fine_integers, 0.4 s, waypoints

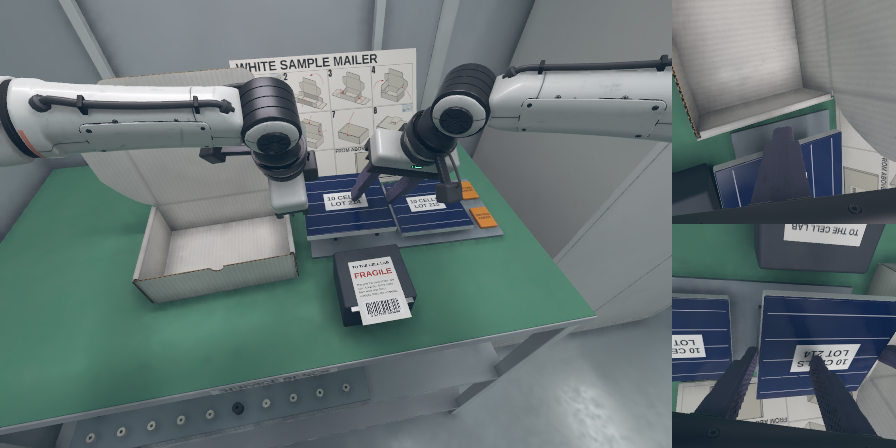R 576 -74 982, 37 28 -88, -14 96 25, 61. L 555 71 974, 41 1 -91, 90 17 41, 0. Base. Head 0 48. Camera 149 -3 1372, 67 0 -74, 0 -100 0
57633,-7387,98182,-1283,27142,3816,6083,55514,7099,97435,17950,21434,3991,0,0,0,0,-8,8362

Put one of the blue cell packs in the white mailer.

56052,3207,98463,-2138,27124,4272,5954,53309,16173,97612,17323,21789,3848,0,2,4,1,-10,8360
